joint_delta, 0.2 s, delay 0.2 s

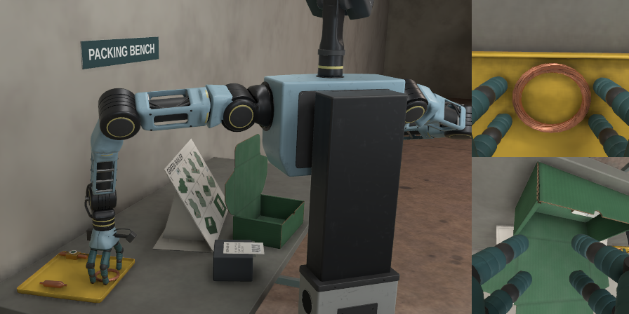R joints 34 71 -54 104 115 -50 -157, 454 -206 972, 16 72 -68, -97 24 2, 35, tips 19 -26 131, 19 26 131, -19 25 131, -19 -25 131. L joints 16 93 -73 91 95 -33 -32, 247 553 799, 0 0 -100, -89 47 0, 71, tips 19 44 131, 19 -44 132, -19 -43 131, -19 44 131. Torso joints 792. Base. Camera -1135 599 1493, 92 -28 -26, -29 -96 2

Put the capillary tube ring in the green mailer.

R500500500500500500500501t500500499i500500500m500500499r500500500 L499499499499501501498485t500491500i500507500m500508500r500492500 B500500500
